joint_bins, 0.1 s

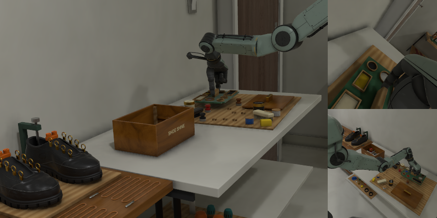R joints 10 46 46 -36 -86 80, 754 -236 74, 0 0 -100, 1 -100 0, 34, tips 19 20 149, 19 92 150, 8 53 77, -13 51 68. Torso joints 645. Base. Camera 85 1625 481, 44 -87 -24, -90 -44 -5

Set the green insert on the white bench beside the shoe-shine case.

128 121 146 130 123 116 41 128 128 128 128 128 128 128 128 128 128 128 128 128 128 128 128
